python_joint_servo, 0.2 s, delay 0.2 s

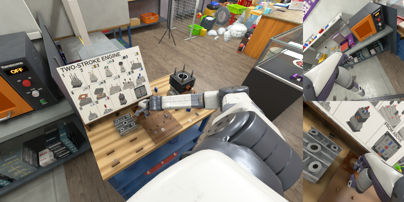R joints 22 62 -52 97 21 -43 63, 521 -389 3, 4 -1 -100, 98 -18 4, 7, tips 17 30 106, 18 61 107, 6 44 74, -10 40 65, -21 39 59. L joints -7 88 55 110 93 -100 19, 394 467 515, 0 0 -100, -100 0 0, 96, tips 15 12 123, 21 -106 124, 4 -106 125, -13 -107 122, -28 -104 102. Torso joints 775. Base. Head -44 47. Camera 107 -55 686, 49 -48 -73, -70 -72 0
right.servo_j([0.383, 1.086, -0.915, 1.694, 0.372, -0.755, 1.099])
right.gripper.move(0.007)
right.move_thumb(0.017, 0.030, 0.106)
right.move_index(0.018, 0.061, 0.107)
right.move_middle(0.006, 0.044, 0.074)
right.move_ring(-0.010, 0.040, 0.065)
right.move_little(-0.021, 0.039, 0.059)
left.servo_j([-0.122, 1.541, 0.953, 1.920, 1.614, -1.752, 0.329])
left.gripper.move(0.096)
left.move_thumb(0.015, 0.012, 0.123)
left.move_index(0.021, -0.106, 0.124)
left.move_middle(0.004, -0.106, 0.125)
left.move_ring(-0.013, -0.107, 0.122)
left.move_little(-0.028, -0.104, 0.102)
torso.move(0.775)
base.move(0.000, 0.000, 0.000)
head.move(-0.770, 0.819)

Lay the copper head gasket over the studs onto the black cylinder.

right.gripper.move(0.000)
right.move_thumb(0.018, 0.036, 0.104)
right.move_index(0.019, 0.054, 0.105)
right.move_middle(0.006, 0.044, 0.068)
right.move_ring(-0.010, 0.040, 0.060)
right.move_little(-0.020, 0.039, 0.054)
